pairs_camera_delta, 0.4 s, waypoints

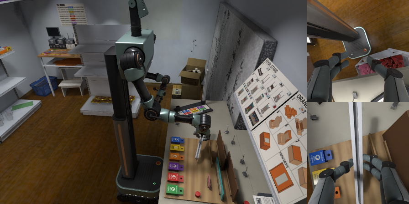R 332 245 1362, 12 55 83, 94 21 -27, 16, tips 0 -16 144, 12 17 146, -12 16 146. L 34 17 1735, -30 87 40, 53 -20 83, 41, tips 0 30 146, 12 -29 147, -12 -29 147. Base. Camera 1878, -3 -84 -55

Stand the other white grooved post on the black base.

R: position x=+37 y=-122 z=+27 rotation rx=+28.4 ry=+6.8 rz=+6.6 grip=-15 thumb thumb_x=+0 thumb_y=+27 thumb_z=-14 index index_x=+0 index_y=-22 index_z=-10 middle middle_x=+0 middle_y=-22 middle_z=-10 | L: position x=+93 y=+49 z=-87 rotation rx=-20.3 ry=-6.6 rz=-2.8 grip=+1 thumb thumb_x=+0 thumb_y=+0 thumb_z=+0 index index_x=+0 index_y=+0 index_z=+0 middle middle_x=+0 middle_y=+0 middle_z=+0
